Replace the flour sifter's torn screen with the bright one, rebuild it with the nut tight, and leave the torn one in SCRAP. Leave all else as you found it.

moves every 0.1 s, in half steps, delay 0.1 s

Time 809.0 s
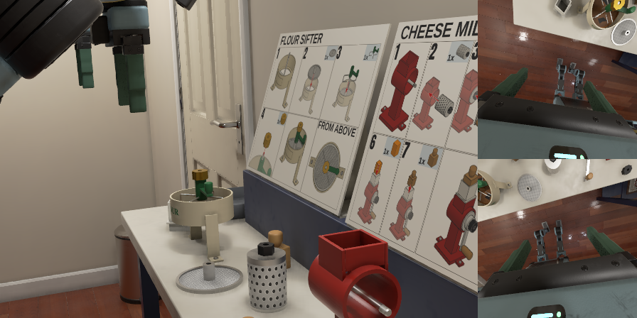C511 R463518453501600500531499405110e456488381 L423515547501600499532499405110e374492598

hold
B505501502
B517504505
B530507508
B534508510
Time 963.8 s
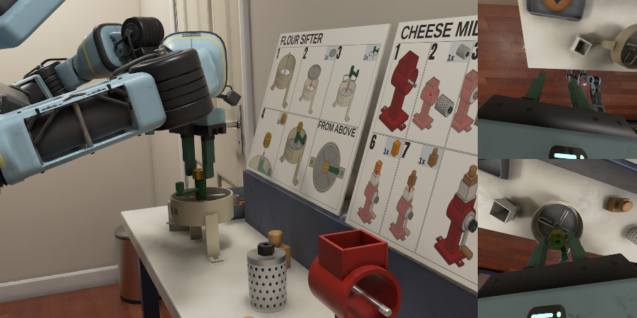C511 R479560529500600500574500433039e477512453 L448544580500600500515500401046e385517615

hold
hold
hold
R498500501500502500500
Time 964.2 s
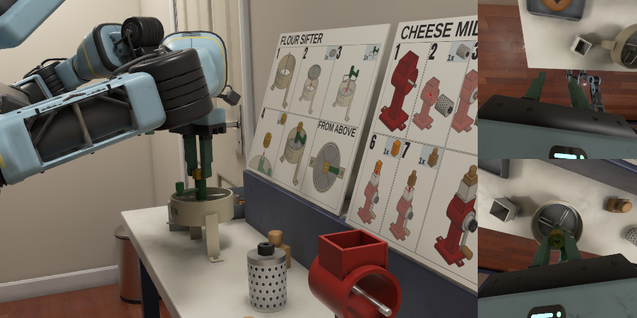C511 R479559529500600500575500433027e477512453 L448544580500600500515500401046e385517615

R498500501500532500500
R500500500500574500500
R500500500500596500500
R500500500500602500500
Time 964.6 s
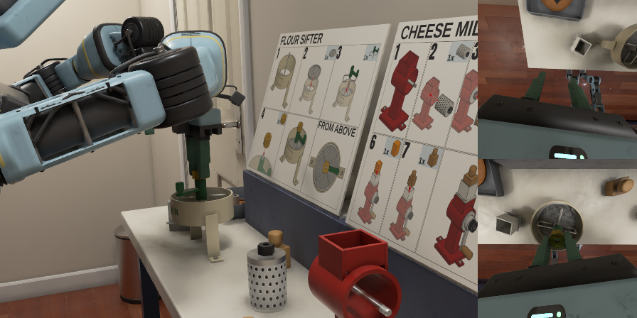C511 R479559529500600500546500411027e477511453 L448544580500600500515500401046e385517615

R500500500500602500500e496484495
R500500500500602500500
R502500499498602501500
R500500497498602501500
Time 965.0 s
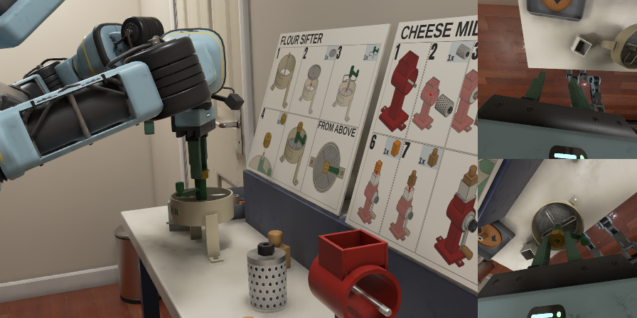C511 R479560530500600500470500405027e476509453 L448544580500600500515500401046e385517615

R500500497500602500500
R500500497498602501500e493482498
R500500497500602503500
R500500497498604501500
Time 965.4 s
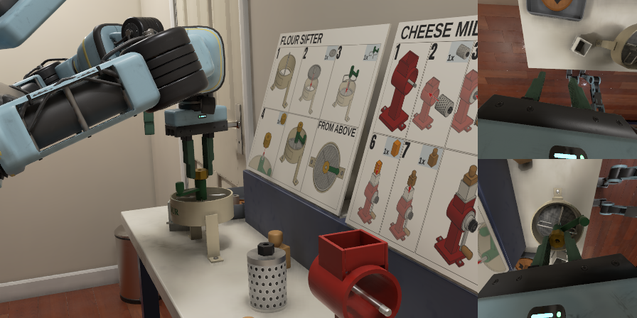C511 R479560530500600500412500453027e475506453 L448544581500600500515500401046e385517615

R499500496498602501500
R499500496498602501500
R499500496498602501500e492482499
R499500496500600503500
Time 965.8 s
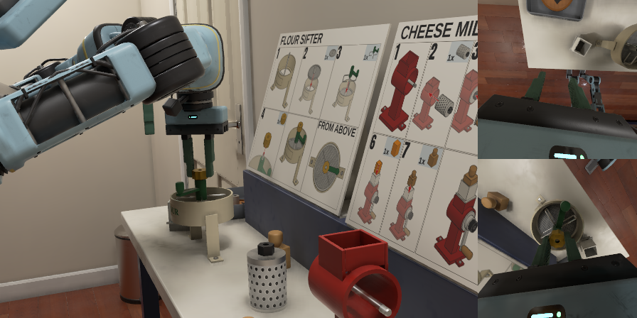C511 R479560530501600500405501530027e474502453 L448544581500600500515500401046e385517615

R497500497500602503500
R497500497500604503500e489478502
R497500497500602503500
R497500497500602503500
